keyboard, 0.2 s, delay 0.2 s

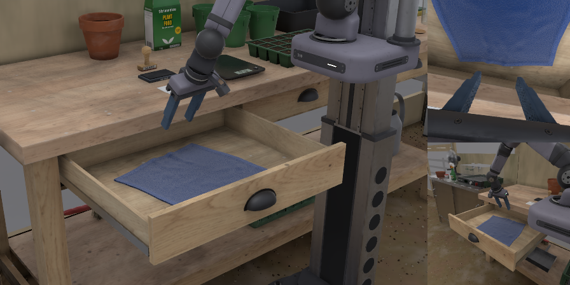R -93 599 1476, -32 86 39, -75 2 -66, 69. Camera 1473, 0 41 91, 100 -1 0

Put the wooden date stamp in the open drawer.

> a1 r34 w21 k2 q3 l3
